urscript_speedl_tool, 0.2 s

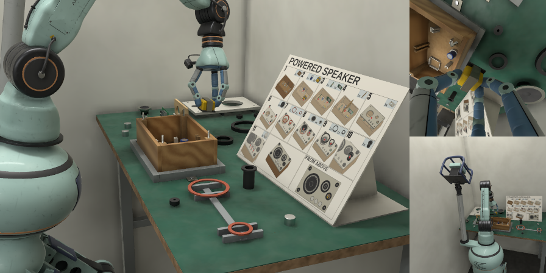R 23 355 1355, 1 95 -32, 94 11 33, 25, tips 0 -40 148, 7 8 147, -8 8 147. Base. Camera 481, 0 32 95, 100 0 0

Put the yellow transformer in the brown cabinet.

speedl(in_tool([-0.208, -0.182, 0.081, 0.19, 0.00, -0.07]), a=5)
rq_move(237)
set_thumb([0.000, 0.000, 0.000])
set_index([0.000, 0.000, 0.000])
set_middle([0.000, 0.000, 0.000])
set_base([0.000, 0.000, 0.00])
